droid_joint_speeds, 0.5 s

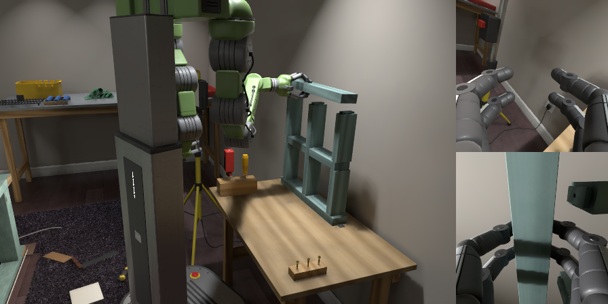R joints -36 -1 36 90 91 78 27, 633 -58 536, 93 -36 -7, -6 2 -100, 28, tips 19 -21 145, 18 23 146, -18 22 146, -18 -22 145. L joints 82 -51 27 82 -93 71 144, 317 376 213, 90 43 -6, 42 -84 33, 46, tips 18 31 147, 18 -31 146, -18 -31 146, -18 31 147. Torso joints 689. Base. Camera -623 -1039 743, 60 73 -31, 77 -64 1

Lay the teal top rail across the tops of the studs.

[0.07, 0.12, -0.21, -0.19, -0.12, -0.26, 0.43, 0.89, 0.000, 0.000, 0.000, 0.000, 0.000, 0.000, 0.000, 0.000, 0.000, 0.000, 0.000, 0.000, 0.01, 0.00, 0.00, 0.00, -0.01, 0.01, 0.00, 0.63, 0.000, 0.000, 0.000, 0.000, 0.000, 0.000, 0.000, 0.000, 0.000, 0.000, 0.000, 0.000, 0.000, 0.000, 0.000, 0.000]
